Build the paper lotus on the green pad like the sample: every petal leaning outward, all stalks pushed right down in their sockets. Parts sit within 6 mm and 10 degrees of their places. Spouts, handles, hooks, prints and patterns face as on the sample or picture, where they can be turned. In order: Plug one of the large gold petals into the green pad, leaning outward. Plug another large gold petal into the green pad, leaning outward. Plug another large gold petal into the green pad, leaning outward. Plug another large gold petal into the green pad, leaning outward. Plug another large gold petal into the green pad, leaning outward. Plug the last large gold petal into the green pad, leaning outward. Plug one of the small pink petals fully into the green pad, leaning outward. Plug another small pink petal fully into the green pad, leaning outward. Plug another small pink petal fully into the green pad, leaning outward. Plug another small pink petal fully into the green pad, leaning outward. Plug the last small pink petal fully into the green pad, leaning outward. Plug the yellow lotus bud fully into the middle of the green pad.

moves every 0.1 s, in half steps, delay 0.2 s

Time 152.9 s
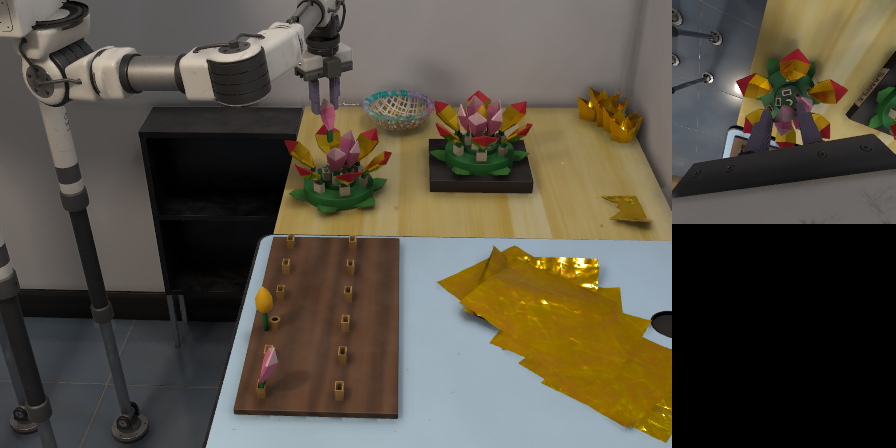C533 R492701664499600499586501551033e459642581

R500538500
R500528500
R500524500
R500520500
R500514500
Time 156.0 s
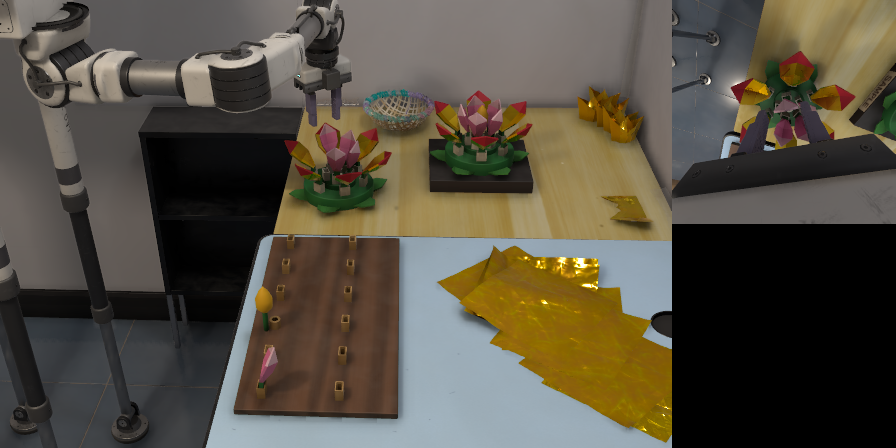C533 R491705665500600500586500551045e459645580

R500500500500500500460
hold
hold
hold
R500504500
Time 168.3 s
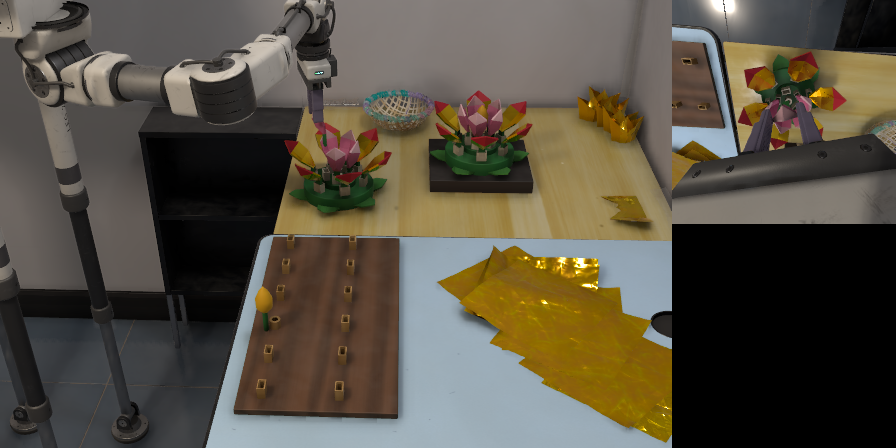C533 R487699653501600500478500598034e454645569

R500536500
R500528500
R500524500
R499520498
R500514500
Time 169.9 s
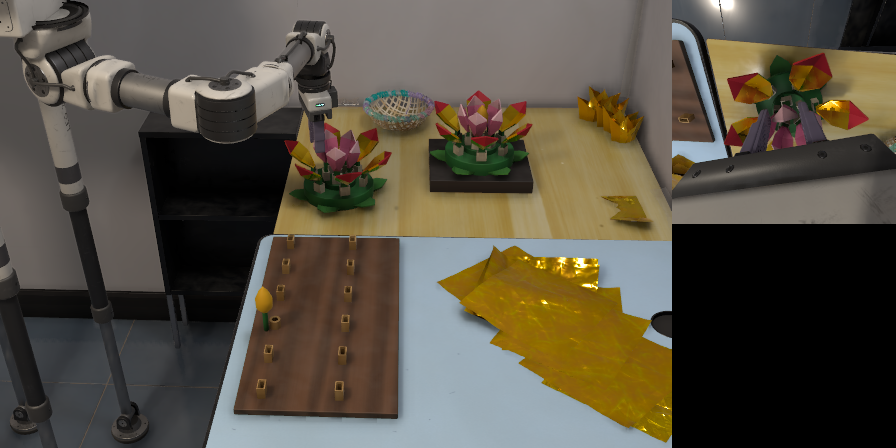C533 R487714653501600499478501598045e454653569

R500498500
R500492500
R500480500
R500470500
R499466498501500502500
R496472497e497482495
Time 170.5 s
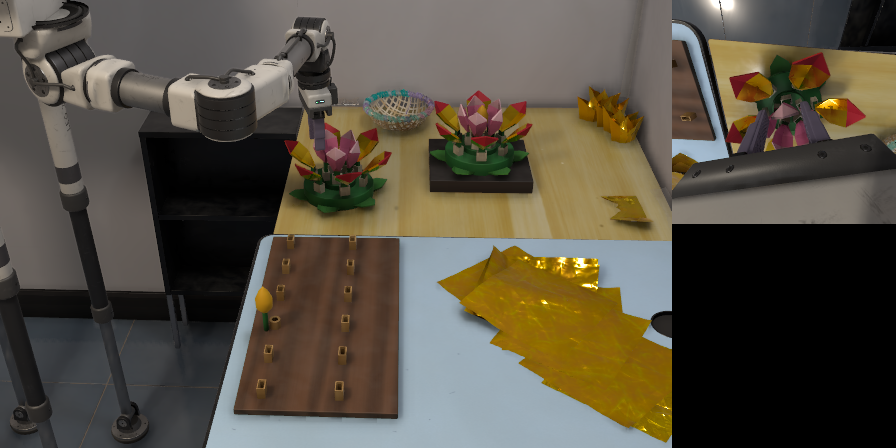C533 R487711653501600499478501598045e454652569

R495480498501500502500e496482497
R496488500
R497494499
hold
hold
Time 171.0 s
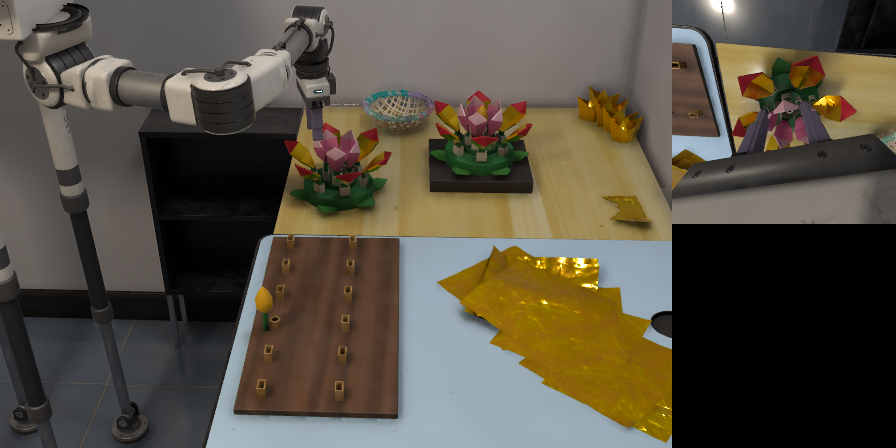C533 R486706653500600500478500598045e454649569

R500502500500500500460
R500502500500500500460
R500500500500500500460
R500500500500500500460
hold
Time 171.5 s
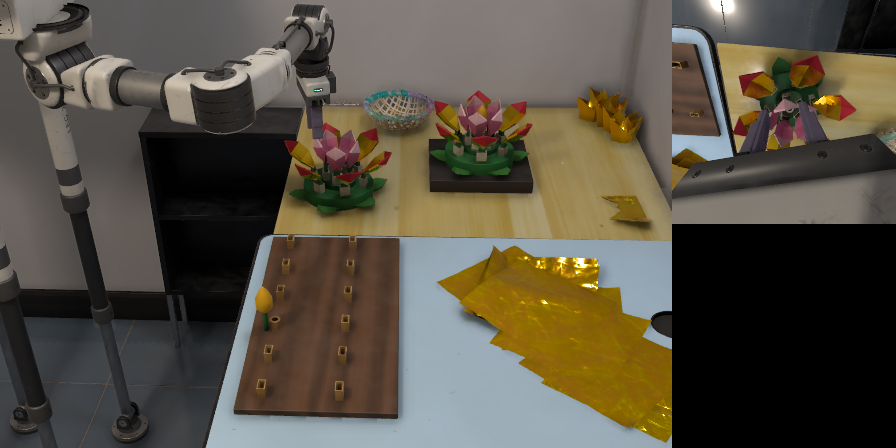C533 R486705653500600500478500598033e454648568

hold
hold
R500506500
R500514500
R500520500
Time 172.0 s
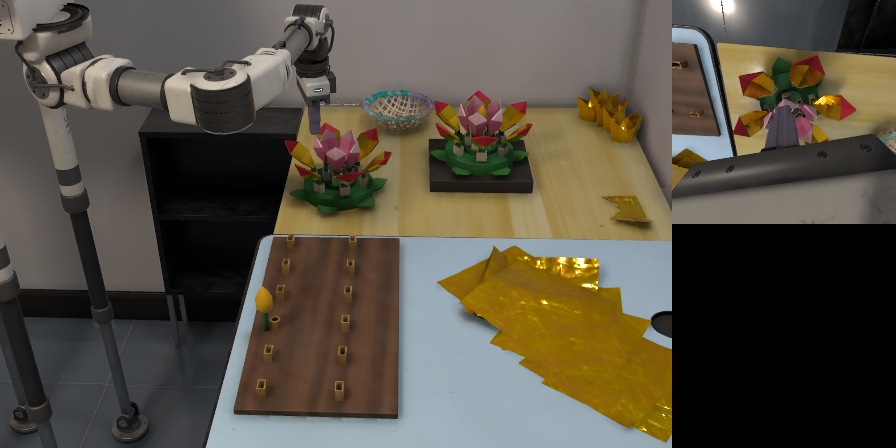C533 R486706653500600500478500598000e454648568

R500524500
R500526500
R500528500
R500522500
R502520499
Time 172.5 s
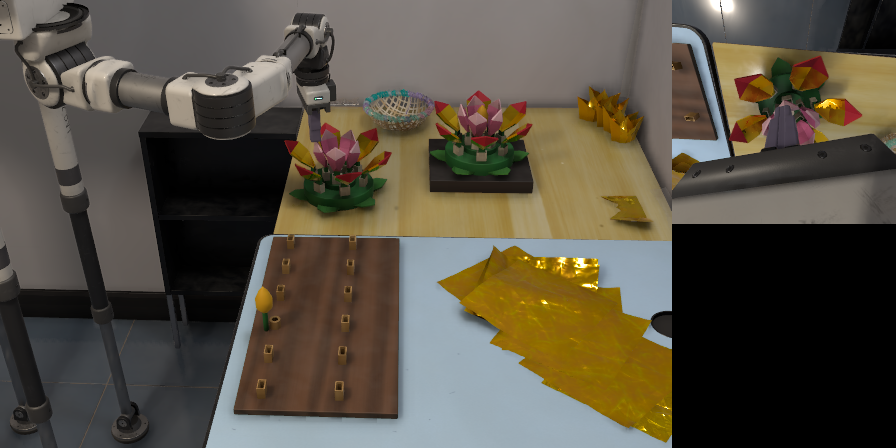C533 R486710653500600500478500598000e454651568

R502516499
hold
R500508500
hold
hold
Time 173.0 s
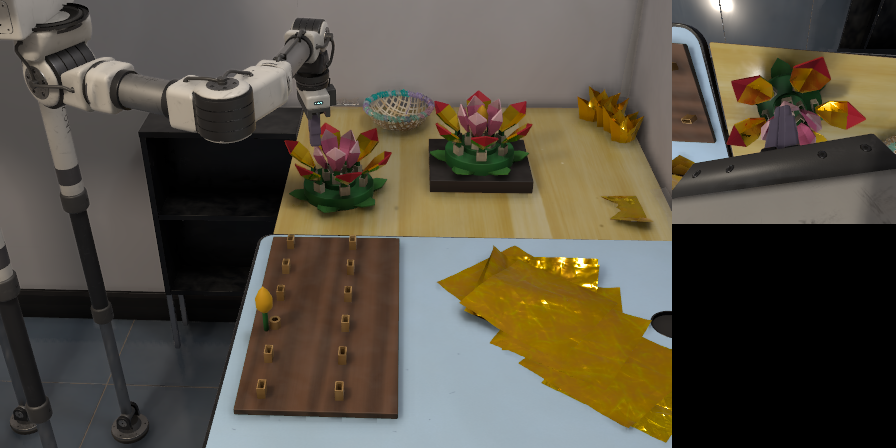C533 R486712653500600500478500598000e454652568

hold
R500494500
R500480500500500500540
R501454497500500500540
R498438485500502500540
R492448445500508500540e468472456
R481474401501512502533e441486419
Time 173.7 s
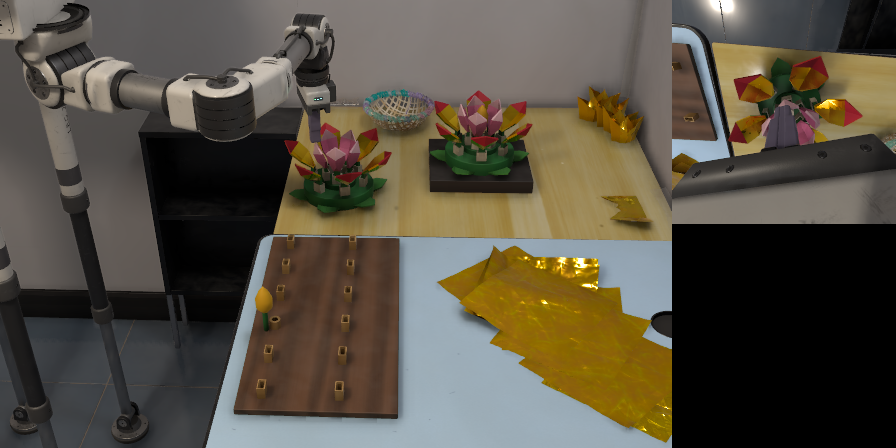C533 R486709653500600500478500598000e454651568

R477492373501516502500e419494401
R476496367500518500500
R476502367498518501500
R476500367498518501500e398504417
R476502367500518500500e395500428
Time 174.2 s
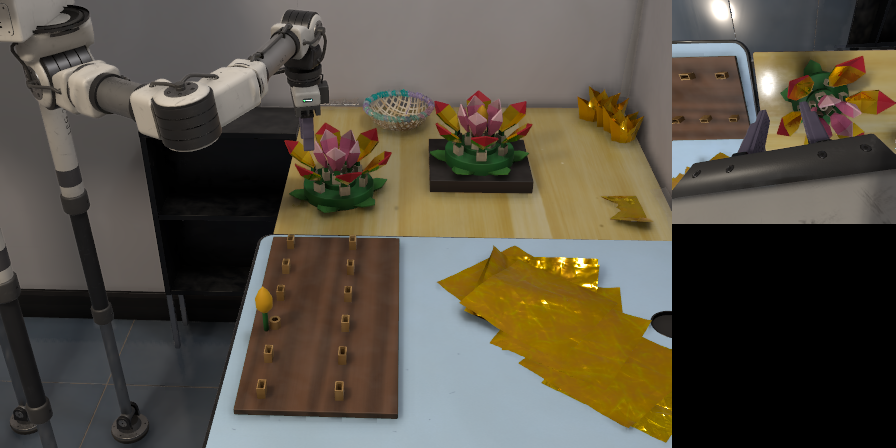C533 R481701626501600500490500600044e434648546

R475500365500518500500
R476502367498516501500
R476502367498516501500e395504456
R476502367498518501500e397502464
R475502365500518500500e399502472
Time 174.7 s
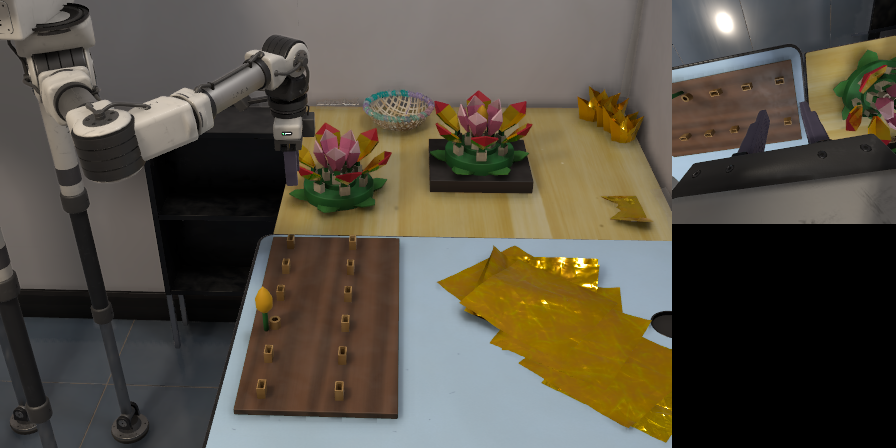C533 R476702596500600500504500600044e412649532

R476506367500518500500e411508481
R477512369500518500500e416512485
R477516369498518501500e428514490
R477520373498516501500e437512494
R479528393498514501500e452510497
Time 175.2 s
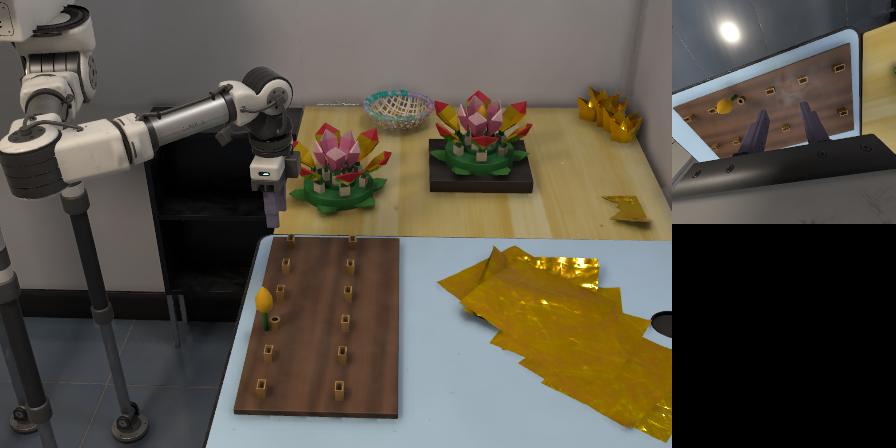C533 R470703563500600501519499598044e388651525

R484532415500512500500e465512499
R490530441
R494530464500504500500
R498522485
R499516494
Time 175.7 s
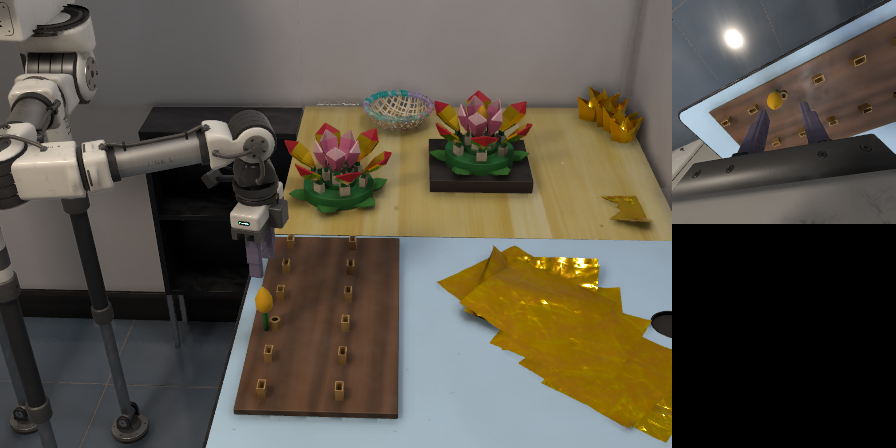C533 R466710539500600501530499595044e377654525

R499508498
R500504500
hold
hold
hold
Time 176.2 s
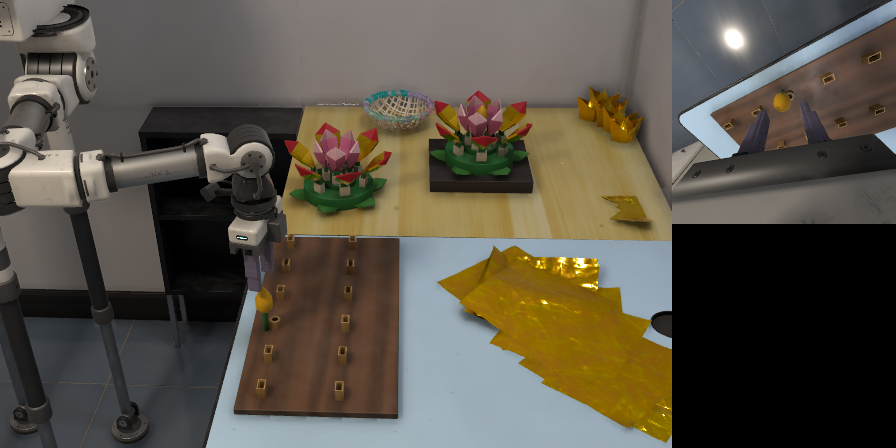C533 R465713536500600501531499595044e376656525

R499506498
R500516496
R499530494
R500538496
R500538496
R502532499499500498490
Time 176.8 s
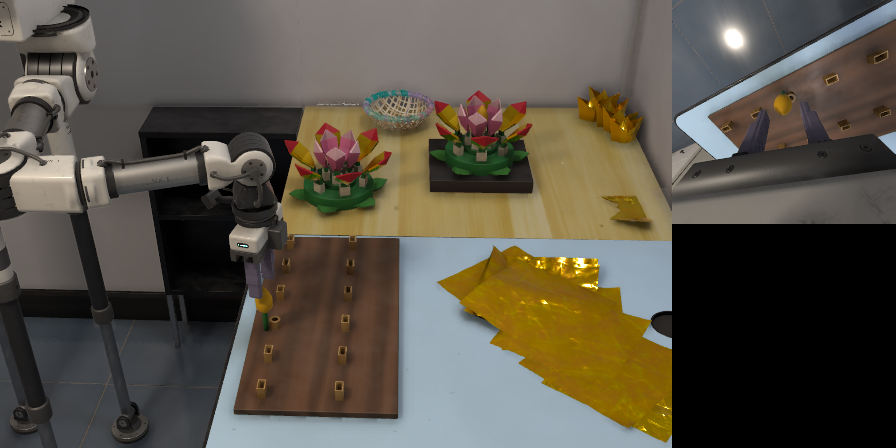C533 R465717536500600501530499595044e376658525

R500522500
R500514500
hold
R500502500
hold
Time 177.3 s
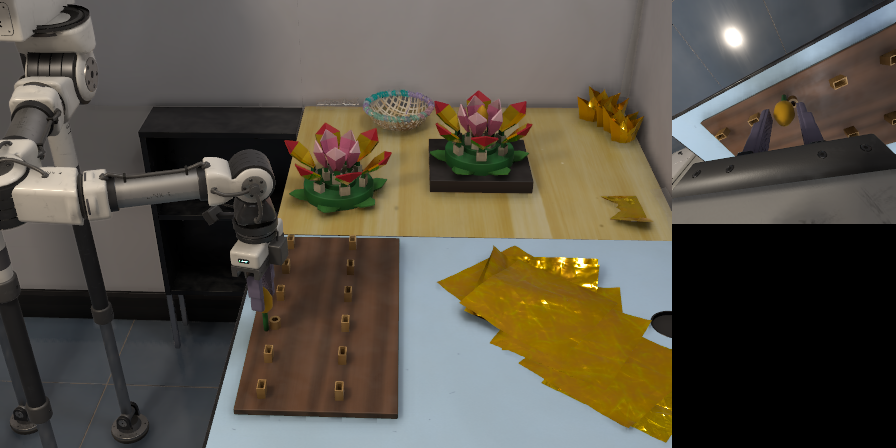C533 R465723535501600500531500595034e375662525

R500500500500500500492
hold
hold
R500500500500500500497
R500500500500500500490
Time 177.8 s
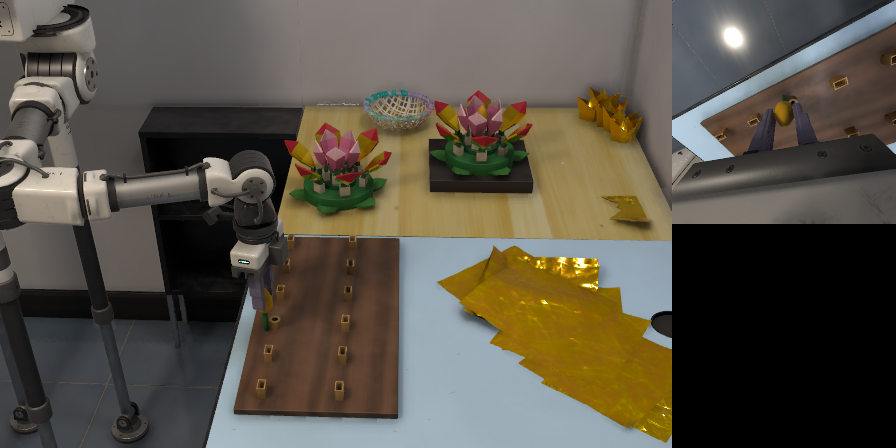C533 R465723535501600500530500595026e375662525

hold
R500500500500500500506
hold
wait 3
R500500500500500500503
hold
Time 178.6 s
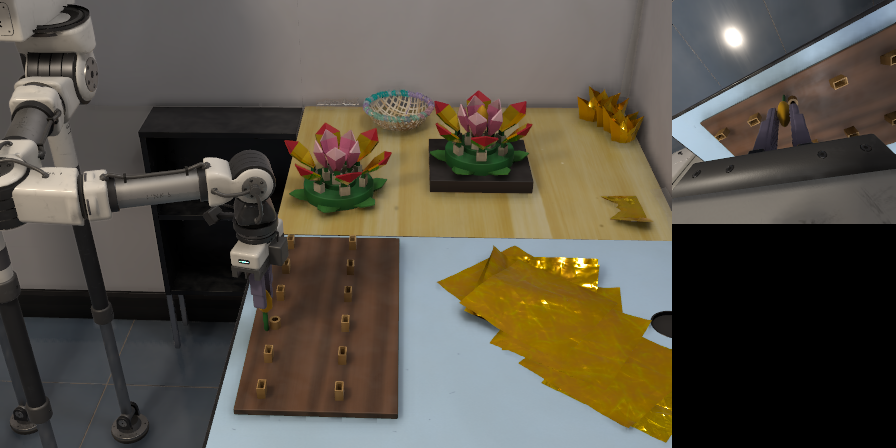C533 R465723535501600500530500595017e375662525

hold
R500500500499500503493
hold
R500500500500500500500
hold
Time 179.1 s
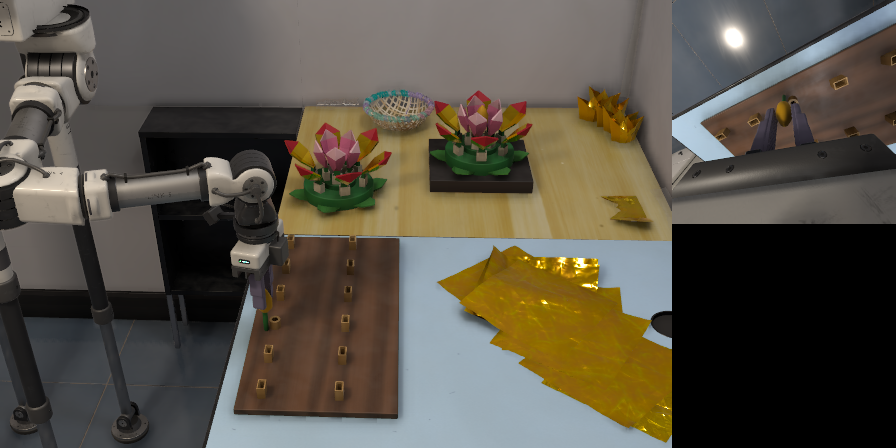C533 R465723536500600500530500595020e376662525

hold
hold
R500490500
R500474500
R502448503
R503428510
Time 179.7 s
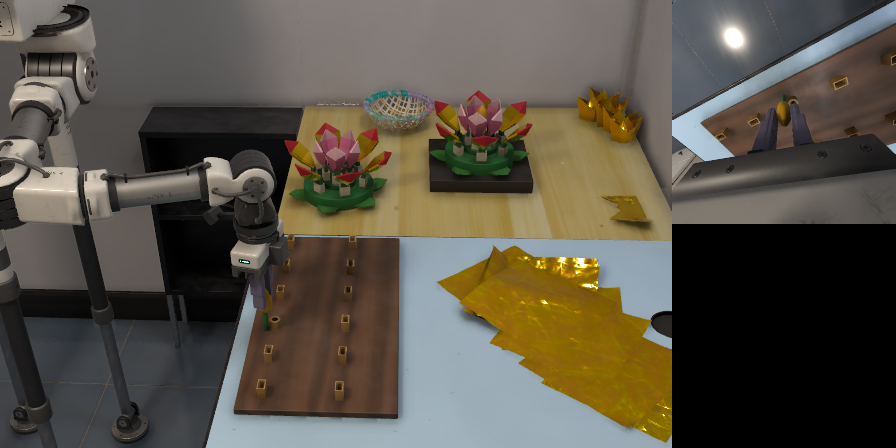C533 R465723535500600500530500595019e376662525

R509408532500496500500e517450497
R514400558500492500500
R520408589500488500500
R525428610500486500500e556460505
R527450622501484502500e568468507
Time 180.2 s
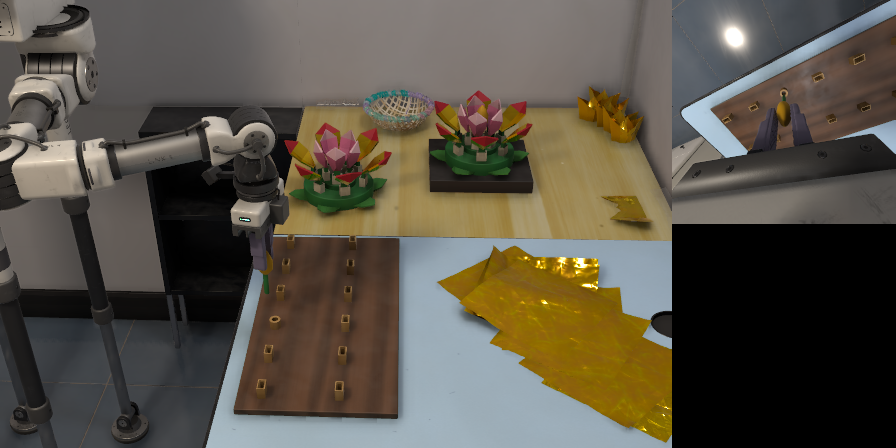C533 R467704541500600500528500596019e378653525

R530462627501484502500e578472511
R531474632503482501500e585480516
R532484634502482499500e592482524
R532488634500482500500e597482530
R530494635500484500500e605488540
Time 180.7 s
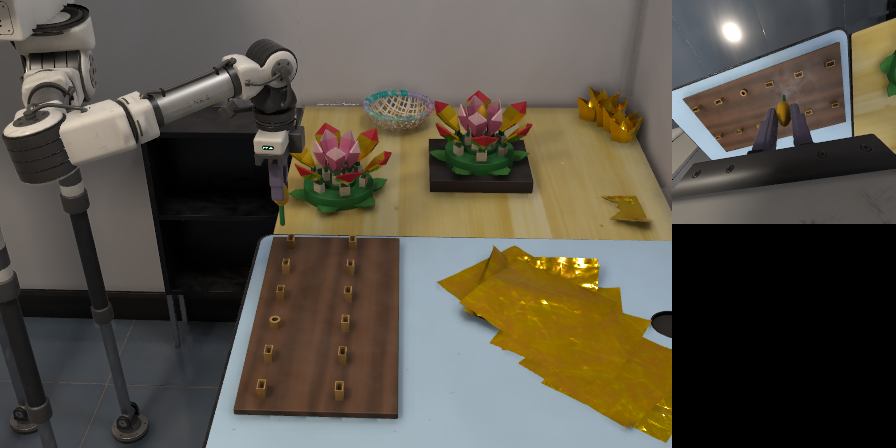C533 R473691571500600500515500599019e396645527

R530498635500484500500e603490545
R530502635502482499500e605492556
R532500634502482499500e606492566
R532500634502482499500e604494575
R530502635500482500500e599492582
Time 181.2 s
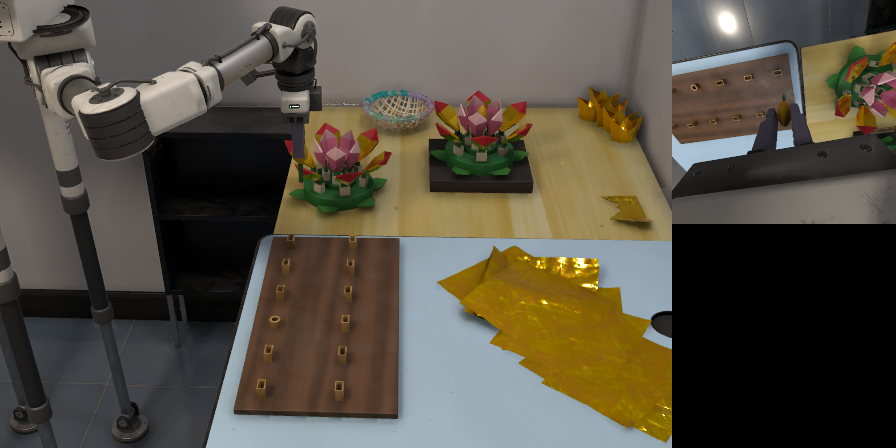C533 R481690604500600499500501600019e421641538

R529504633500482500500e595496591
R528504627500484500500e583496591
R526504616502486499500e570498587
R521506594502488499500e553500574
R517506571502492499500e538500559
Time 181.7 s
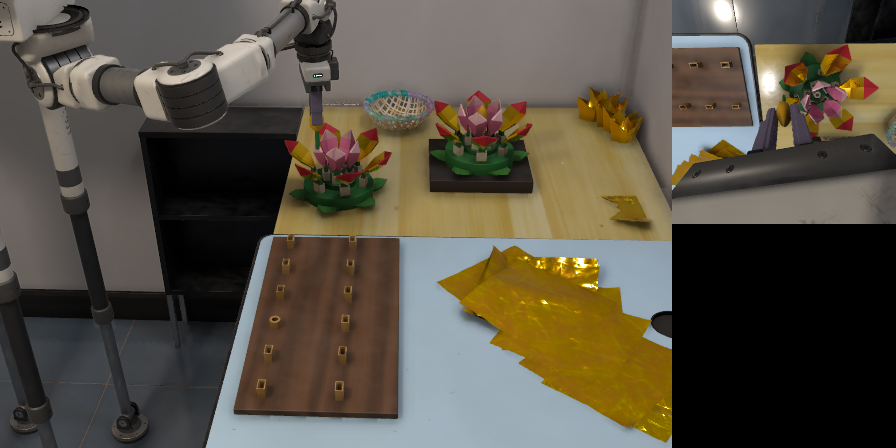C533 R488691637499600499485501599019e446640559

R511508544502494499500
R508508526
R503508510
R500506504
R500504500
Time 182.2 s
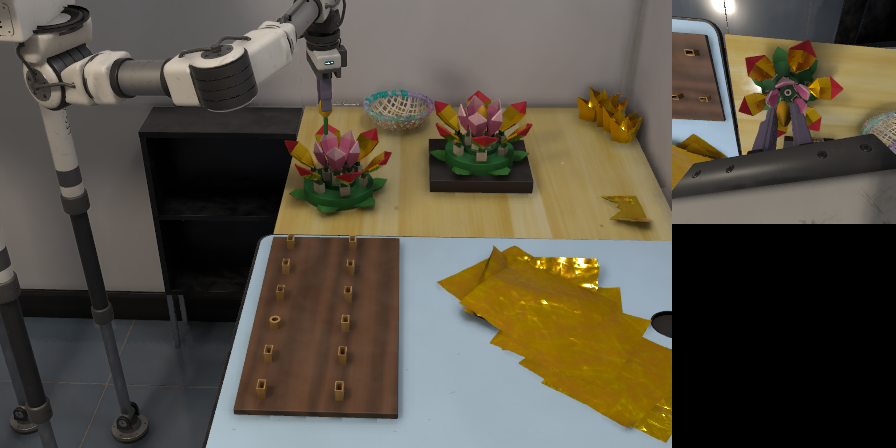C533 R492692654500600500478500598019e454640572

hold
hold
hold
R505508502
R511520503
R521540504501500497500
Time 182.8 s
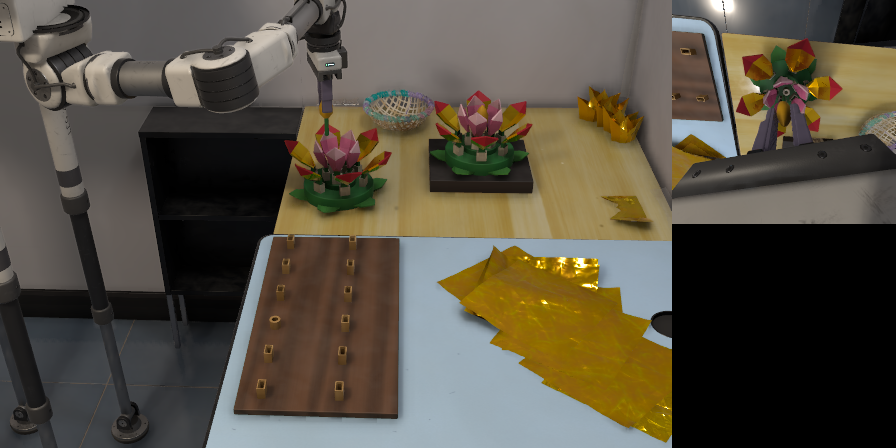C533 R492693654500600500478500598019e455641572

R525556504
R519562505e507526508
R508556502
R503540501
R502526499
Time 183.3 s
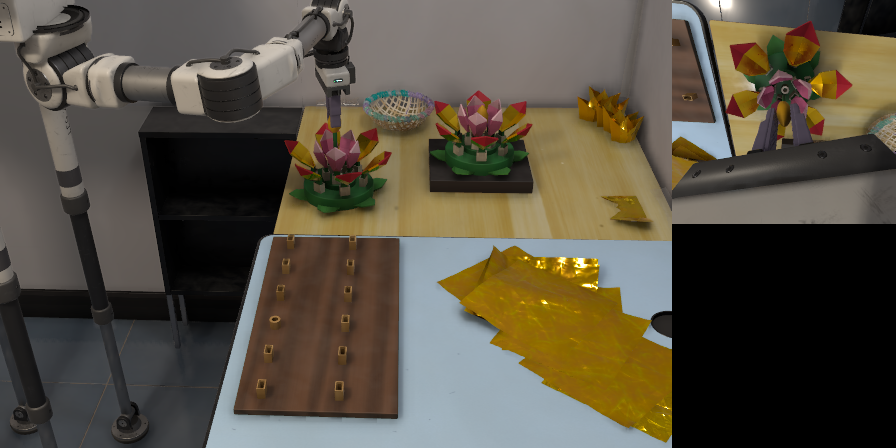C533 R496703655501600501478500598019e456646574

R500516500
R500510500
hold
R500502500
hold
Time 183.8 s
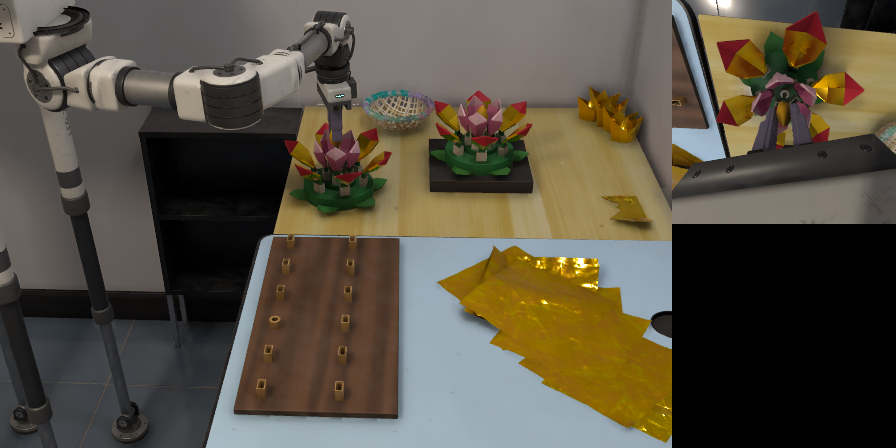C533 R496710655501600501478500598019e456649574

hold
R501506502
R501514502
R501520502
R501522502
R500518500
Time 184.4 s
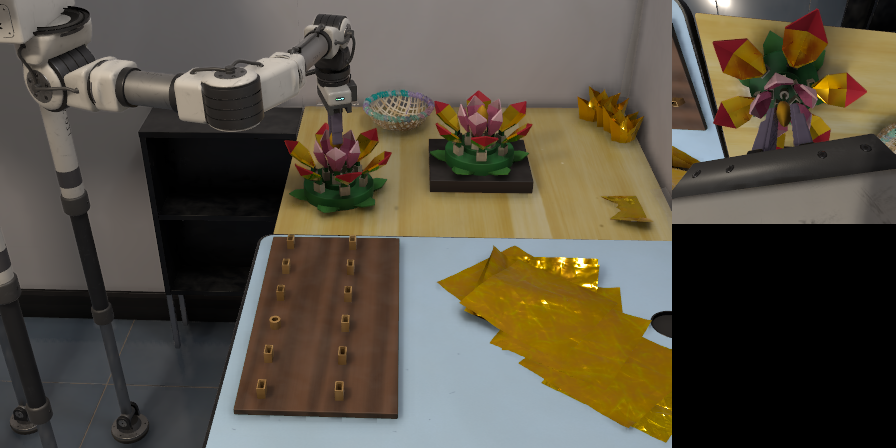C533 R497712655501600501478500598019e457650574

R500514500
hold
hold
hold
R500502500500500500515
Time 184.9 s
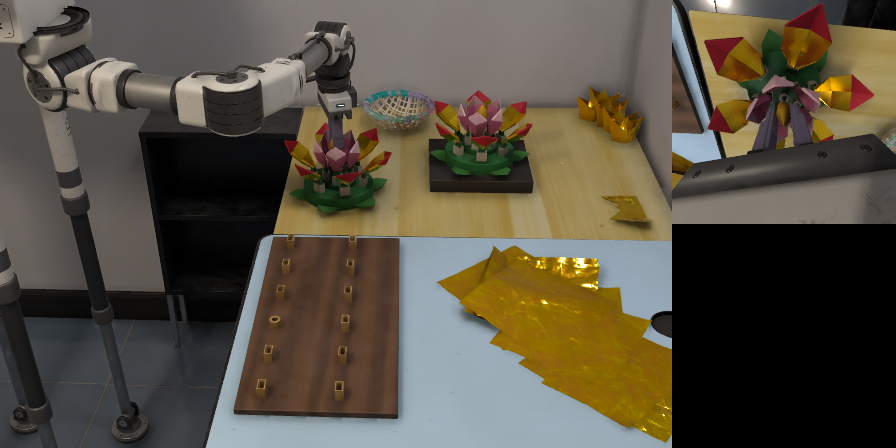C533 R497715656501600501478500598019e457652574

hold
hold
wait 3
R500496500
R500490500
R500476500
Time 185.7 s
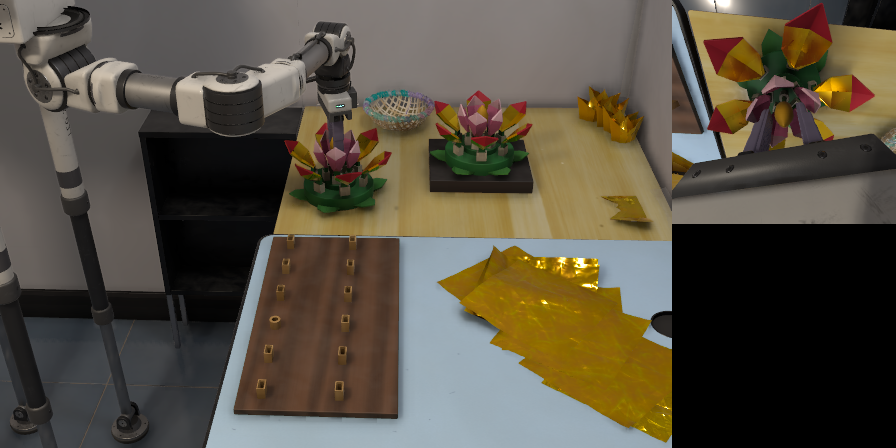C533 R497715656501600501478500598034e457652574

R500464500e498478497
R500458500e498474501
R502464499e500474504
R503476501499500503500e502486508
R503480501499500503500e502492503
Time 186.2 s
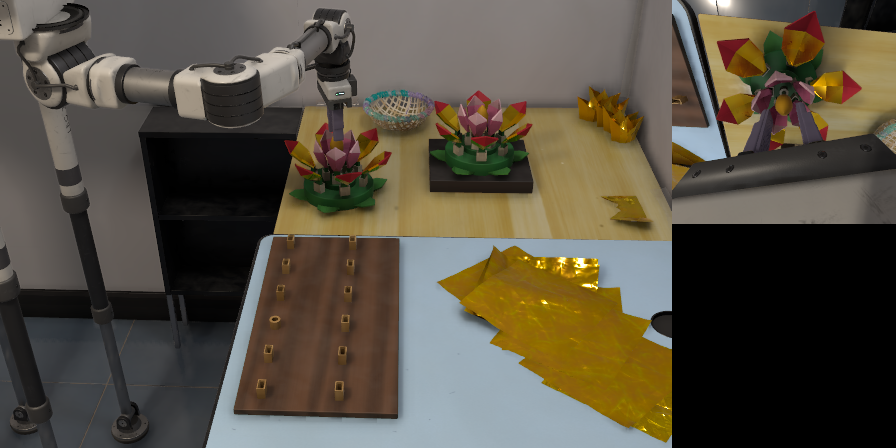C533 R497708656501600501478500598034e457648574

R500492500e503498505
R500498500
hold
hold
R500498500500500500466
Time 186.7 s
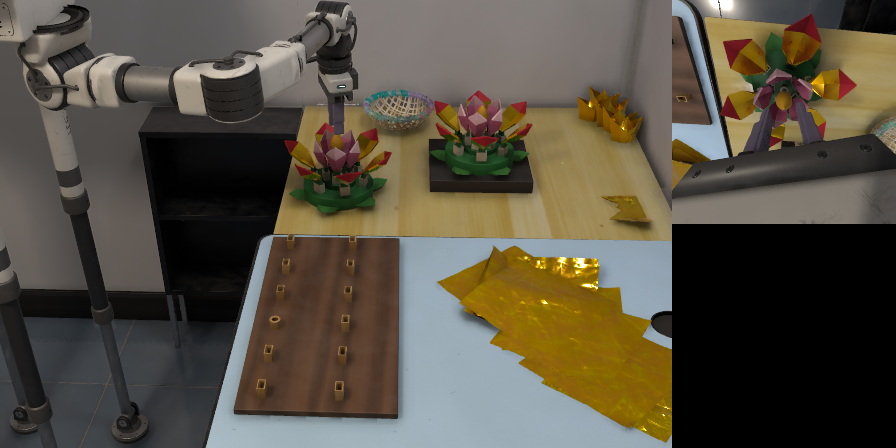C533 R497705656500600500478500598034e457647575

hold
R500500500
hold
hold
hold
R500504500
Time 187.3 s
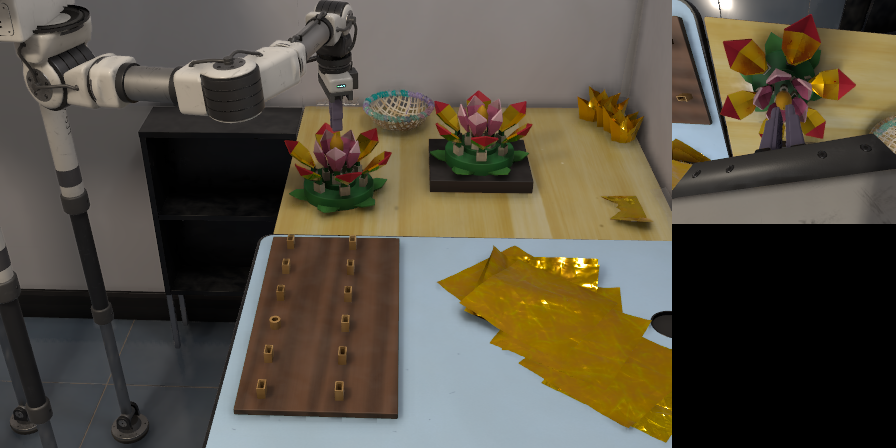C533 R497705656500600500478500598000e457647575

R500512500
R500520500
R500526500
R500528500
R499532498
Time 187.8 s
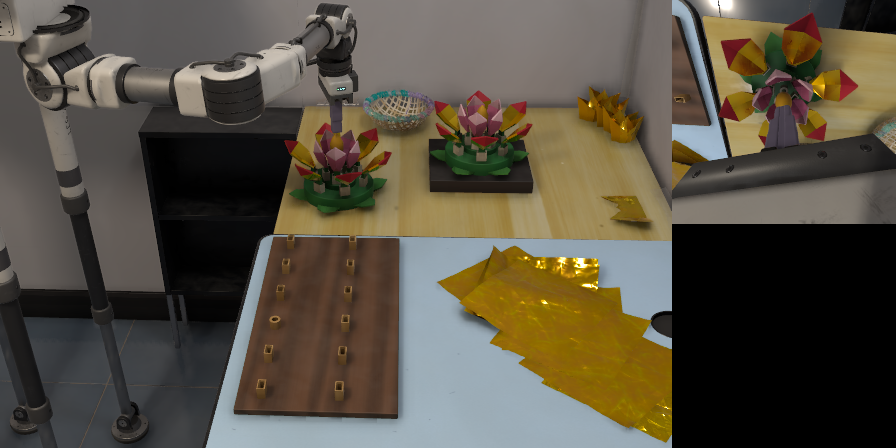C533 R497707656500600500478500598000e457648575

R499530498
R500524500
R500522500
hold
hold
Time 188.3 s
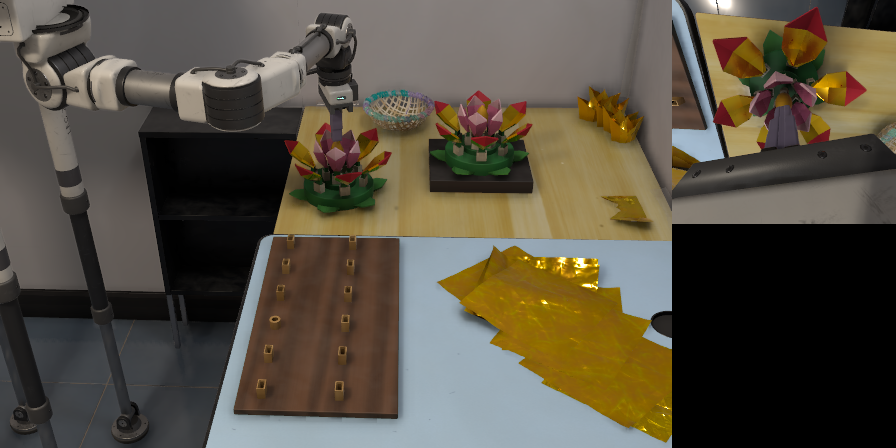C533 R497712656500600500478500598000e457651575

hold
hold
hold
hold
R500500500
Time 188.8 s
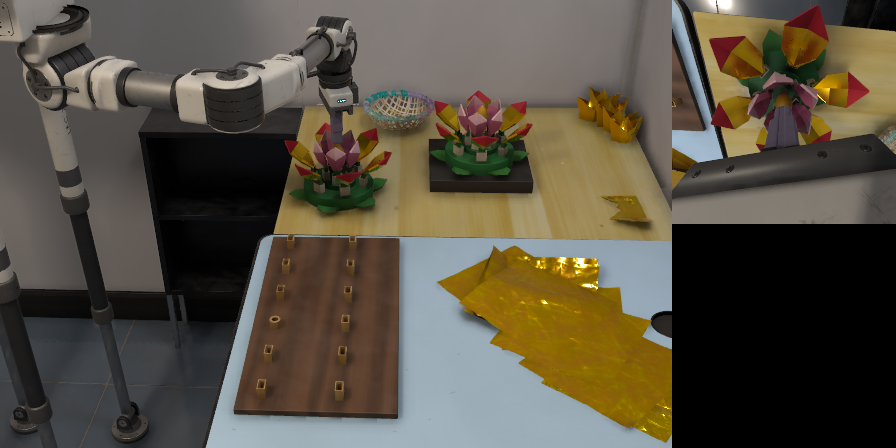C533 R497713656500600500478500598000e457651575

R499490498498500501540
R500470500498500501540e498476501
R498450501500500500540e499466503
R498426501500500500540
R493412499500500500540
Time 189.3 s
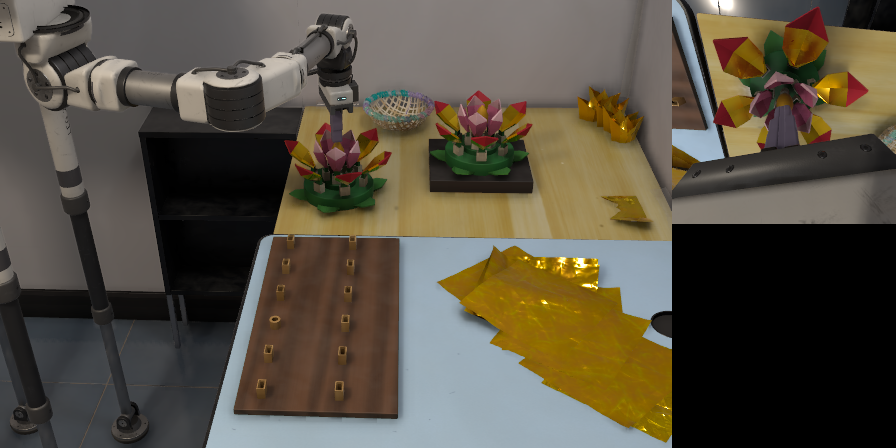C533 R497711655500600500478500598003e457650575

R479412496500500500538
R466418492e485454486
R459434489
R458452491
R466472492
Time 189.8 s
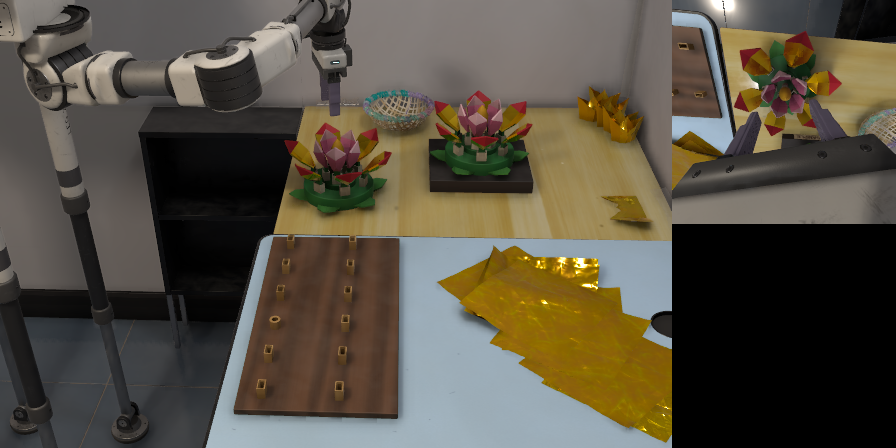C533 R493691655500600500478500598070e455640573

R474482494
R482490496
R489492497
hold
hold
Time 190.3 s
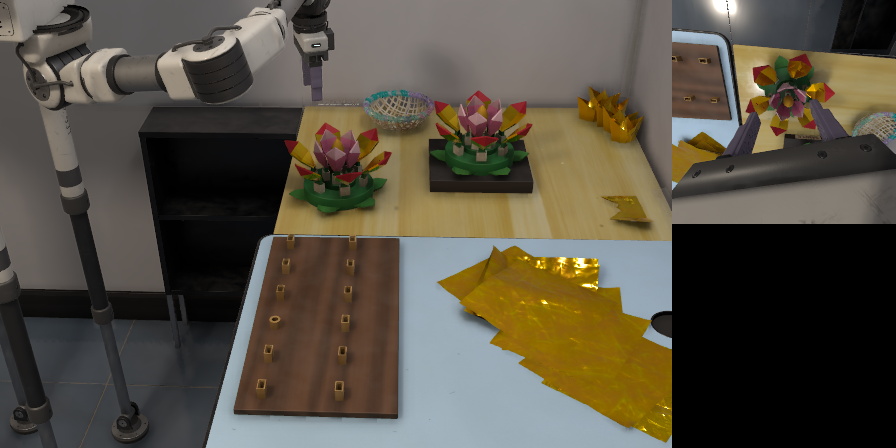C533 R486683653500600500478500598070e452635570

hold
hold
hold
hold
hold
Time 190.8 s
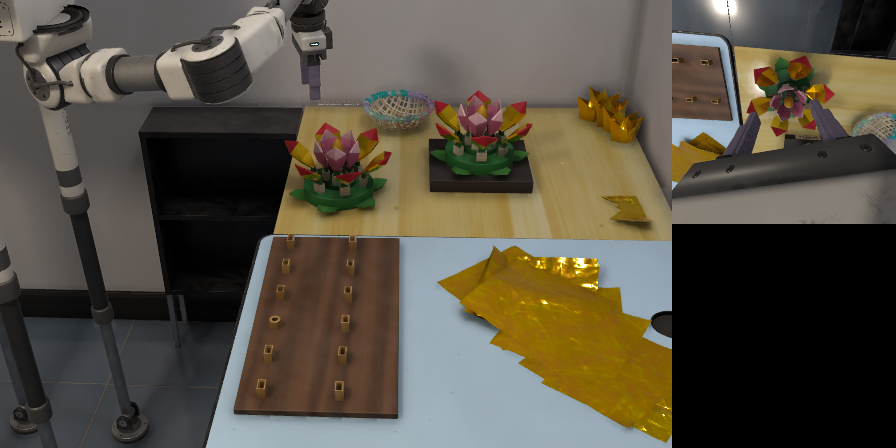C533 R485683653500600500478500598070e452635569

hold
hold
hold
hold
hold
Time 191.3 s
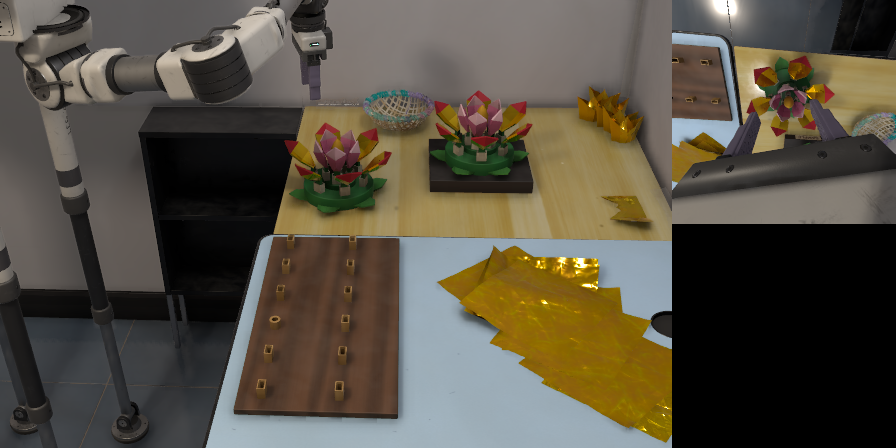C533 R485683653500600500478500598070e452635570

done
